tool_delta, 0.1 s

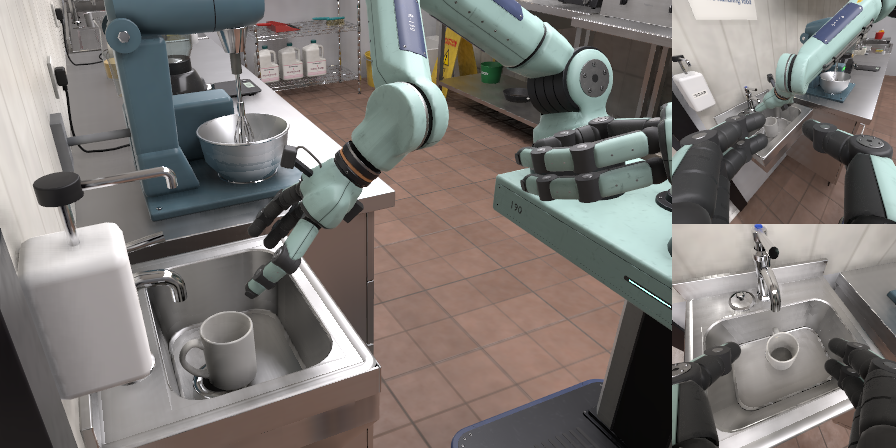R -115 432 694, -71 71 0, -2 -1 100, 110, tips 0 -67 176, 15 66 178, -15 66 178. L 221 249 587, -84 31 44, 47 1 89, 44, tips 0 34 176, 15 -32 178, -15 -32 178. Camera 653, -1 48 88, 100 3 0

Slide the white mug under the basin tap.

R494490515489500511499i500500500m500500500 L500500500500500500501t500500500i500500499m500500499
